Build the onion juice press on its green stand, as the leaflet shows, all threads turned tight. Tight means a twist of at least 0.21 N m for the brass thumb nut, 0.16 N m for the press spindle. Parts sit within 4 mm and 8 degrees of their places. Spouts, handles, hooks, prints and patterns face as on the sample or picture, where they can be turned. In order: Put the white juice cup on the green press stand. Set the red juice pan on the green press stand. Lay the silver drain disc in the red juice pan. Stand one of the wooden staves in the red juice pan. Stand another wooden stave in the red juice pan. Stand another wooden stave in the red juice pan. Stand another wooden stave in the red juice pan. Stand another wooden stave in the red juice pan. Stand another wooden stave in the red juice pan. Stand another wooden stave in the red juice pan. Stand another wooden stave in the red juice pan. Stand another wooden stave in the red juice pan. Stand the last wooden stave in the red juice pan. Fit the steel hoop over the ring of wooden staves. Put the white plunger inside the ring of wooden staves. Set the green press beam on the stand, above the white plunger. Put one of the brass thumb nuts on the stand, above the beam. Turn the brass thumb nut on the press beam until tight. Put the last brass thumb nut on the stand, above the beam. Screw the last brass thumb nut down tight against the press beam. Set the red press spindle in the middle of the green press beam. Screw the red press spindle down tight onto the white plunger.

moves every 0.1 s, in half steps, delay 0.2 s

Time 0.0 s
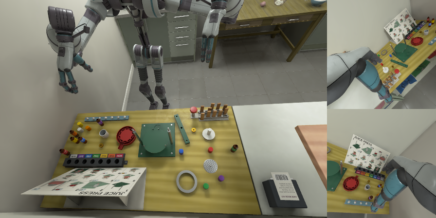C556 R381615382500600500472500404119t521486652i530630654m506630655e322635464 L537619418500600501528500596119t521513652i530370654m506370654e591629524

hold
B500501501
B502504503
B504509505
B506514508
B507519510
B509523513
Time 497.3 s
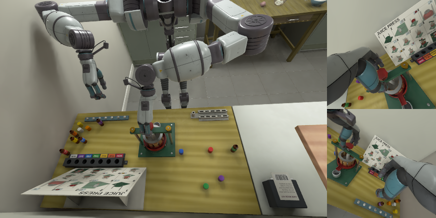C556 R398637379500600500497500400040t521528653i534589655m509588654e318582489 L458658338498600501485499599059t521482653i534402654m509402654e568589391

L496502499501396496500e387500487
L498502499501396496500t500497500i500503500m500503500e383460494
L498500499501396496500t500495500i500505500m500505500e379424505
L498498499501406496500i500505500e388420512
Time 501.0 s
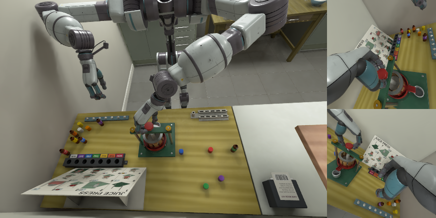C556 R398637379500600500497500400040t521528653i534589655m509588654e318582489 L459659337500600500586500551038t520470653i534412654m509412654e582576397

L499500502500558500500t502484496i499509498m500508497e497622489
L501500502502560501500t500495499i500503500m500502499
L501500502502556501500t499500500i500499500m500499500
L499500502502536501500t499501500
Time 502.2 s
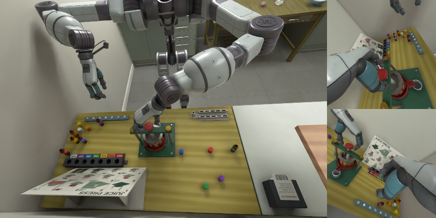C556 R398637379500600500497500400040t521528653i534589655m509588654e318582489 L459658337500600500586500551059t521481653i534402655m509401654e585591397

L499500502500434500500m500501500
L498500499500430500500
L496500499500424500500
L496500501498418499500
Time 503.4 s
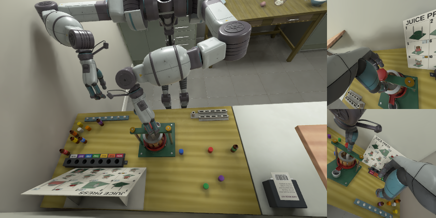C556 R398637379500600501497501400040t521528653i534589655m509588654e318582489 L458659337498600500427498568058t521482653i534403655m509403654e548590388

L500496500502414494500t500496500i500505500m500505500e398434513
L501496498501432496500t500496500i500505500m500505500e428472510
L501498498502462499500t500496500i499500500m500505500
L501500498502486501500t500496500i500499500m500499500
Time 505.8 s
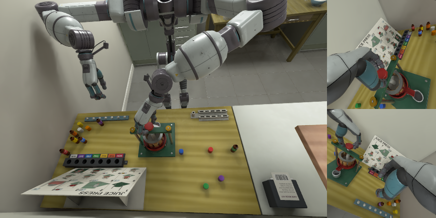C556 R398637379500600500497500400040t521528653i534589655m509588654e318582489 L459659337501600500573500568038t521469653i534411654m509410654e580570398

L498496501499556502500e524600490
L499498502501558502500e516622490
L499498502502558501500t503482496i499508499m500508498e497622491
L499498502500560500500t501493499i499503500m500503499
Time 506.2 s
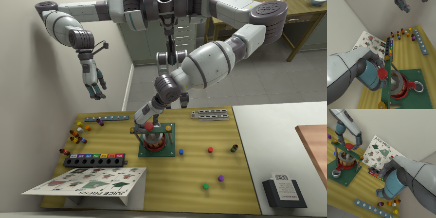C556 R398637379500600500497500400040t521528653i534589655m509588654e318582489 L459659337499600500596501528038t522469653i534411654m509411654e584588396

L499498502500558500500t499500500i500500499m500499500
L499500504502538499500t499501500i500500499
R499500502 L499500502502510499500i500499500m500499500
L499500502501480498500t499500500m500499500
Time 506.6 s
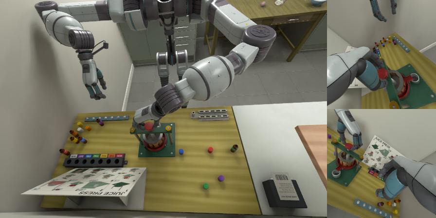C556 R398637379500600500497500400040t521528653i534589655m509588654e318581489 L459659337499600500600501495041t522472653i534410654m509410655e579602394

L501500502500454500500t499502500i500497501m500497500
L501500502500442500500t500508500i500494500m500494500
L499500504500438500500t500511500i500492500m500493500e524446509
L497500503500438500500t500508500i500495500m500496500
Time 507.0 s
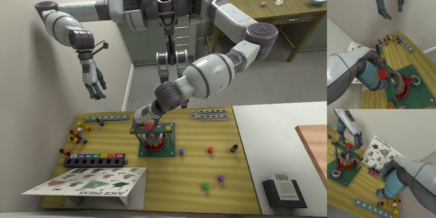C556 R398637379500600500497500400040t521528653i534589655m509588654e318581489 L459659337500600500596500528051t521477653i534405654m509405655e584597396

L498500501499438502500t500503500i500499500e509466505
L499502502500436500500e506506502
L500500500500436500500
L500498500500432500500
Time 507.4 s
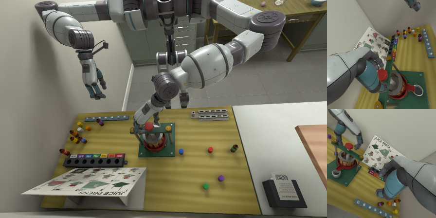C556 R398637380500600500497500400040t521528653i534589655m509588654e318581489 L459659338500600501577500564059t521482653i534402654m509402655e585591397

L498500501500424500500
L498502501499418498500
L496502501499410498500e430490477
L496500499501402498500
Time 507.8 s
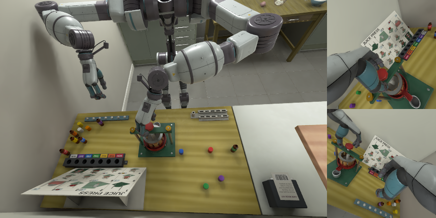C556 R398637379500600500497500400040t521528653i534589655m509588654e318581489 L459659338498600501524500597059t521482653i534402654m509402655e579591395

L496502499501398496500e397494475
L496500499501396496500
L496500499501396496500e386508482
L498504501501396496500t500498500i500501500m500502500e385486488
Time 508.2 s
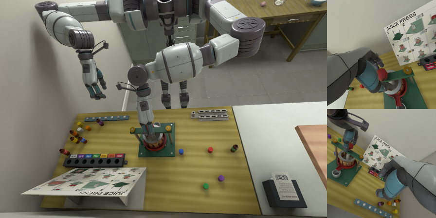C556 R398637379500600500497500400040t521528653i534589655m509588654e318582489 L458658337497600500460499592059t521482653i534402654m509402655e561590390

L498502501504396495500t500494500i500505500m500505500e379444499
L500498500504398495500m500505500e378420509
L500496500501412496500t500495500i500505500m500505500e395428514
L500498500501430496500t500496500i500505500m500505500e426470509
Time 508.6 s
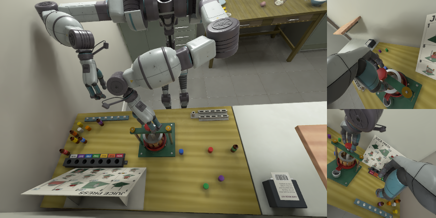C556 R398636379500600500497500400040t521528653i534589655m509588654e318581489 L458659337498600500408498539051t521478653i534406654m509406655e537582389

L501498498502458499500t500496500i500504500m500501500
L502500501502484499500t500496500i500499500
Lt500496500
L499500502t500496500
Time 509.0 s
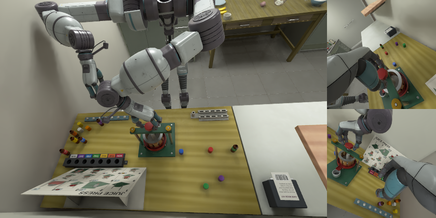C556 R398637379500600500497500400040t521528653i534589655m509588654e318582489 L458659337499600500400499505043t522472653i534409655m509409655e528579390

Lt500497499i499502500m500502499
L499500502500510500500t501489497i499507499m500506498
L499500502500534500500t501481495i499511498m500510497
L500500500500560500500t501479495i499512498m500511497e537468503
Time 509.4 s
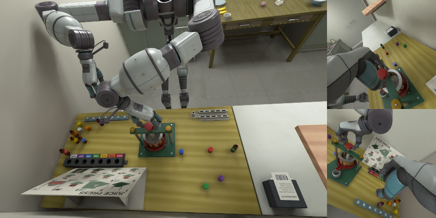C556 R398637379500600500497500400040t521528653i534589655m509588654e318582489 L458659337499600500400499508040t522470653i534409654m509409654e528578390

L502500501500582500500m500511497
L501498502498596501500m500511497e577460507
L501498502499602502500t502479495
L499498502499604502500e599472511
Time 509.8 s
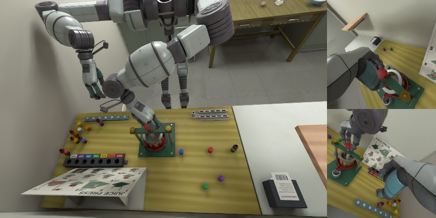C556 R398637380500600500497500400040t521528653i534589655m509588654e318582489 L458659337500600500420500560038t522468653i534410654m509410654e539571391

L500498500499604502500
L502498501499604502500e608492516
L502498501499602502500
L500498500499598504500e597510519
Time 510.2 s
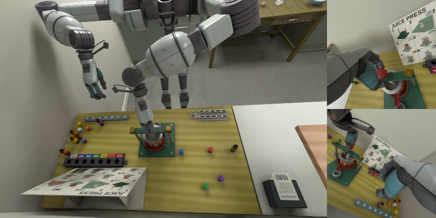C556 R398637379500600500497500400040t521528653i534589655m509588654e318582489 L459659338501600501495500600038t521468653i534410655m509410654e560567394

L500498500499588504500e576508517
L500498500499580502500e554498516
L498498499499570502500
L498498499501562502500e529512507
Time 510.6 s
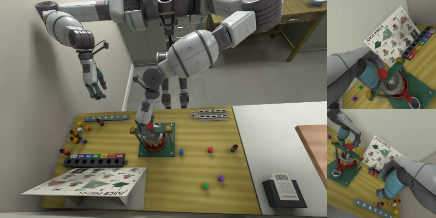C556 R398637379500600500497500400040t521528653i534589655m509588654e318582489 L459659338501600500550500587038t521468653i534410655m509410654e576568397

L500498500501556502500
L498498499499554502500
L498498499499554502500e523574492
L498498499499556502500e522610490
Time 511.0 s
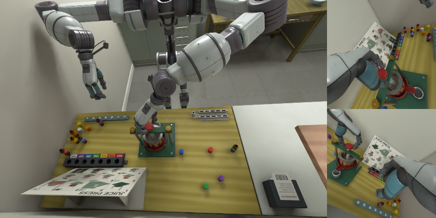C556 R398637379500600500497500400040t521528653i534589655m509588654e318582489 L459659337500600500582500558038t521469653i534411654m509411654e581573398

L500498500500558500500e511626491
L500498500500558500500t502486497i499506499m500507498e492614491
L500500500502560501500t500497500i500502500m500502500
L499500502502554501500t499500500i500499500m500499500
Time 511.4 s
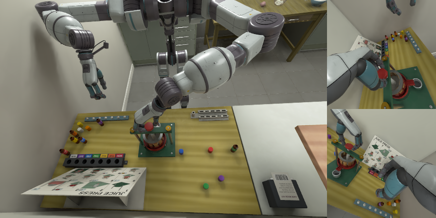C556 R398637379500600500497500400040t521528653i534589655m509588654e318582489 L459659337500600500598500519038t522469653i534411655m509411654e583596396

L499500502500530500500t499501500
L499502502501500498500i500499500m500499500
L499502502501470498500t500500499i500498500m500499500
L499500502501450498500t500503500i500496500m500496500e529464509
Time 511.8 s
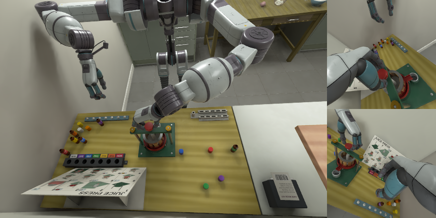C556 R398637379500600500497500400040t521528653i534589655m509588654e318581489 L459659337499600500600501500042t521472653i534410655m509409655e580602395

L501500502502442501500t500509500i500493500m500493500
L499500504499438502500t500510500i500493500m500493500e522444509
L499500504500438500500t500507500i500496500m500496500
L499498502500438500500i500499500m500499500e507478504
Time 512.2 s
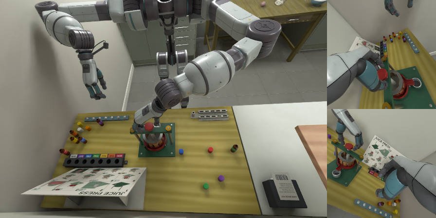C556 R398637379500600500497500400040t521528653i534589655m509588654e318582489 L459659337500600500591500542058t521481653i534402655m509402655e585594396

L499502502500436500500e502516501
L500504500500434500500
L499498498498430499500
L498500499499422498500
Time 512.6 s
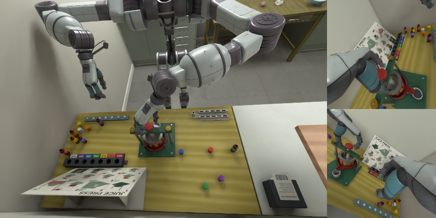C556 R398637379500600500497500400040t521528653i534589655m509588654e318582489 L459659338499600501561500579060t521482653i534402655m509402655e585592397

L495502503501416498500t500499500e443490481
L494500500501408498500
L496500499501400498500e408492474
L496502499501396496500
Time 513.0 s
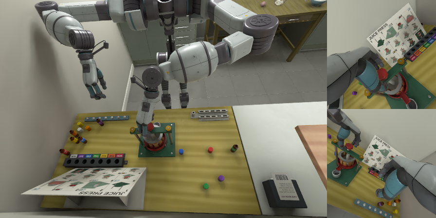C556 R398637380500600500497500400040t521528653i534589655m509588654e318582489 L458659338498600501501499600059t521482653i534402655m509402655e574591393

L498502499501396496500e387504478
L498500499501396496500e388506485
L498500499502396494500t500498500i500503500m500503500e383474492
L498502501504396495500t500495500i500505500m500505500e377436500
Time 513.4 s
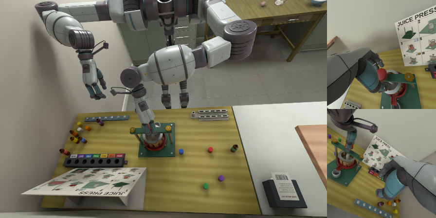C556 R398637379500600500497500400040t521528653i534589655m509588654e318582489 L458659337497600500438498579059t521482653i534402655m509402655e554591389

L498498501502402494500i500505500m500505500e382418510
L500496500501418496500t500495500i500505500m500505500e404438515
L500498500503438497500t500496500i500505500m500505500
L502498499502466499500t500496500i500501500m500501500
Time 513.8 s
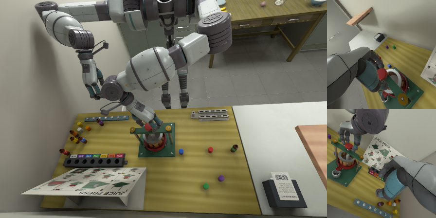C556 R398637379500600500497500400040t521528653i534589655m509588654e318581489 L458659337499600499401499515048t521476653i534408655m509408655e531578390

Lt500496500m500499500
Lt500496500
L498498501t500496500
Lt500497499i499502499m500503499
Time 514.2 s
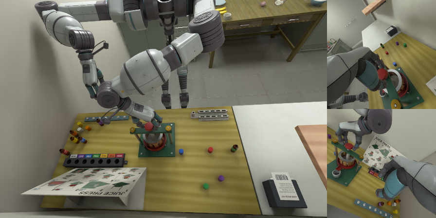C556 R398637379500600500497500400040t521528653i534589655m509588654e318581489 L458659337499600500400499505044t521473653i534409655m509408655e528580390

Lt501490498i499506499m500507498
L500500500500518500500t501482495i499511498m500510497e510484501
L499500502500544500500t502479495i499513498m500511497
L499498502498570499500
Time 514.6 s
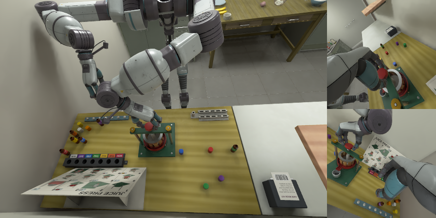C556 R398637379500600500497500400040t521528653i534589655m509588654e318581489 L458659337499600500401499515038t521469653i534410654m509410654e528578390

L501498502498590499500t502480495m500511497e570458504
L501498502499600502500
L499498502499604502500e595466510
L499498502499604502500
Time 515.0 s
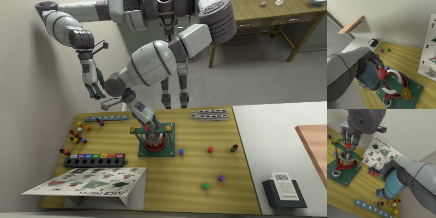C556 R398637380500600500497500400040t521528653i534589655m509588654e318582489 L458659337500600500425500566038t521469653i534410655m509410654e541571391

L501498502499602502500e604486515
L502498501499602502500
L500498500499602502500e603506519
L500496500499594504500
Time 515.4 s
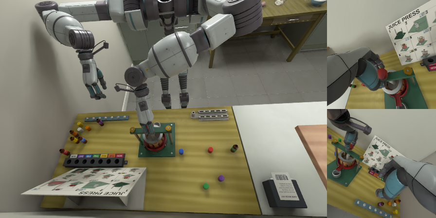C556 R398637379500600500497500400040t521528653i534589655m509588654e318582489 L459660338501600500492500600038t521469653i534411655m509410654e563568394

L500496500499584504500e566500518
L500496500499576502500e545492516
L498496501499568502500
L498496499501558502500
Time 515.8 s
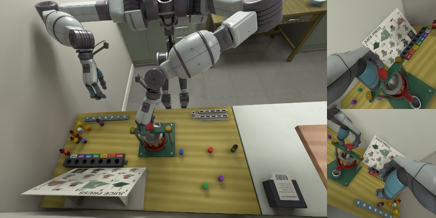C556 R398637379500600500497500400040t521528653i534589655m509588654e318582489 L459660337501600500554500584038t521469653i534411655m509410654e576568397

L500496500501554502500
L498496499499554502500t504479495
L498496499499556502500e523586492
L499498502500556500500e520618489
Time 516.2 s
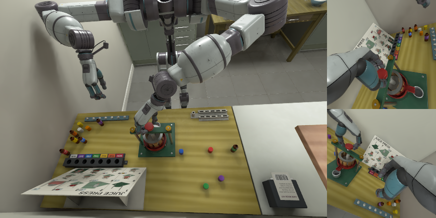C556 R398637379500600500497500400040t521528653i534589655m509588654e318582489 L459660337500600500586500550038t521470653i534412655m509411654e582575398

L499498502500558500500m499509497e505626489
L500500500500560500500t501490498i499505499m500504499e486602492
L500500500502560501500t500501500i500501500m501500500
L499500502502544501500i500499500m501499500
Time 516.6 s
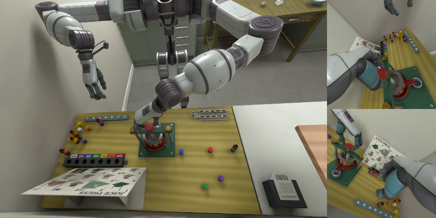C556 R398636379500600500497500400040t521528653i534589655m509588654e318582489 L459659337499600499600501509039t522470653i534411655m509411654e583598395

L499500502501520498500m500499500
L501500502501490498500t499500500i500499500m500499500
L501502502501462498500t499501500i500498500m500498500
L501500502500444500500t500505500i500495500m500495500e533456510
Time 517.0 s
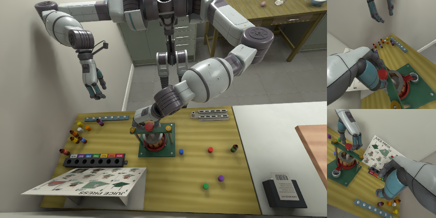C556 R398637379500600500497500400040t521528653i534589655m509588654e318581489 L459659337499600500600501503042t521473654i534410655m509409654e580602395

L499500502500438500500t500509500i500492500m500492500
L499498504502438501500
L499500504500438500500m500497500
L498500501500436500500e501468502
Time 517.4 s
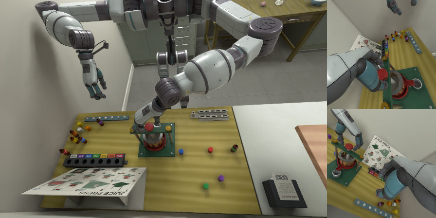C556 R398637379500600500497500400040t521528653i534589655m509588654e318582489 L459659337500600501589500546058t521481654i534403655m509402654e585592396

L498500501500436500500m500501500
L498502501500434500500
L498500499498428499500
L498500499499420498500e454484486
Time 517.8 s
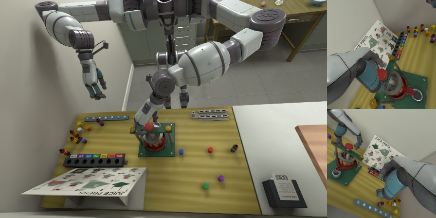C556 R398637379500600500497500400040t521528653i534589655m509588654e318582489 L459659338499600501562500578059t521482653i534402655m509402654e584587396

L498500501501412498500
L496500501501404498500e415486476
L496504501501398496500
L497500497499396496500e390498477
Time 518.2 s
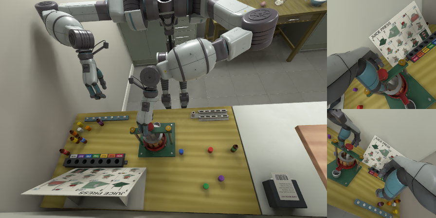C556 R398637379500600500497500400040t521528653i534589655m509588654e318582489 L458659338498600501503499600059t521482653i534402655m509402654e572585393

L497500497501396496500
L498502499501396496500t500499500i499501500e389516487
L499504502504396495500t500496500i499504500m500504500e385492494
L498500501504396495500t500495500i500505500m500505500e379448505
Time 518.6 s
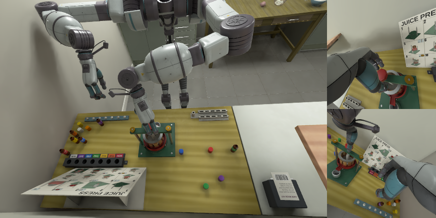C556 R398637379500600500497500400040t521528653i534589655m509588654e318582489 L458660337497600500426498567058t521481654i534403655m509403654e550587389

L498498499501408496500t500495500i500505500m500505500e393446509
L498498499501424496500t500495500i500505500m500505500e420476507
L500500500503450497500t500496500i500505500m500505500
L502500501502478499500t500496500i500501500m500501500
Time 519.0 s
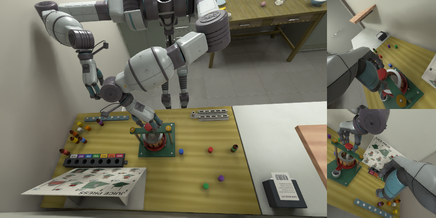C556 R398637379500600500497500400040t521528653i534589655m509588654e318581489 L458659337499600499401499515048t521476654i534408655m509408655e530579390

Lt500495500i500499500m500499500
Lt500495500m500499500
Lt500499500i500501500m500501500
Lt500491498i499506499m500506499
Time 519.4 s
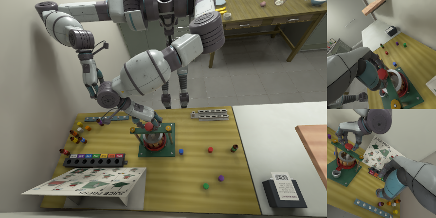C556 R398637379500600500497500400040t521528653i534589655m509588654e318582489 L458659337499600500400499506043t522471654i534408655m509408655e528580390

L500500500500506500500t501483495i499510498m499510497e499488502
L500500500500528500500t501478494i499513497m499512496e504458507
L499498502500554500500
L499498502500580500500i499513498m500511497e553454506
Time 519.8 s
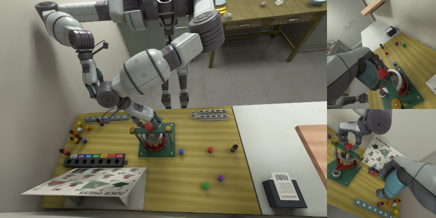C556 R398637379500600500497500400040t521528653i534589655m509588654e318582489 L458660337500600500402500520038t521469653i534411654m508410654e528576390

L501498502500596500500
L501498502498602501500
L499498502498602501500
L499498502499602502500
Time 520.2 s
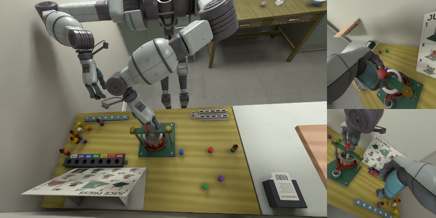C556 R398637379500600500497500400040t521528653i534589655m509588654e318582489 L458660337500600500438500578038t521469653i534411655m509410654e542568392

L499498502499602502500t503479494e609494514
L501498502499602502500
L501498502499600502500e601508520
L500496500501592502500
